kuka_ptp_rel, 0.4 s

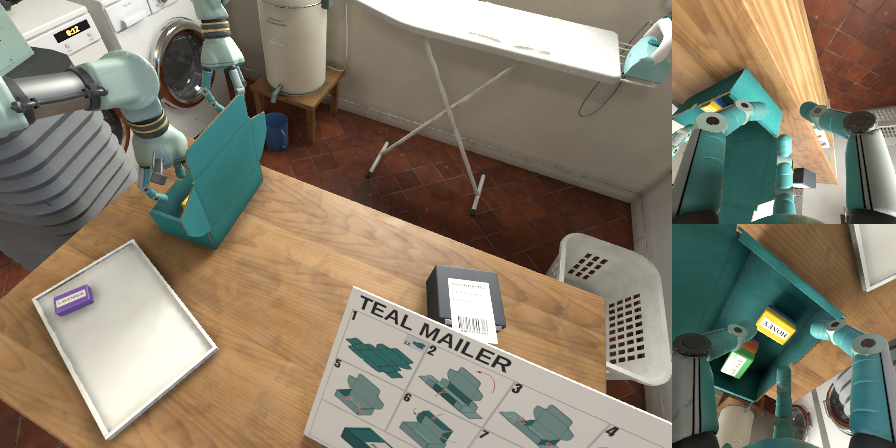R joints 105 22 -112 94 -103 87 46, 519 -90 928, 0 0 -100, -100 7 0, 63, tips 0 -40 146, 34 20 147, -34 20 147. L joints 111 41 -119 101 -89 60 117, 545 164 951, 16 -33 -93, 17 94 -31, 39, tips 0 27 147, 23 -14 146, -24 -13 146. Torso joints 336. Base. Camera 894 -503 1466, -6 58 -81, 98 17 5

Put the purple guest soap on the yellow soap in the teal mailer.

R: PTP_REL {A1 6.74, A2 16.01, A3 -5.58, A4 16.41, A5 -1.26, A6 -1.27, A7 -17.01}
R: GRIP(64.7)
L: PTP_REL {A1 -0.08, A2 0.01, A3 0.02, A4 -0.17, A5 0.10, A6 0.02, A7 -0.22}
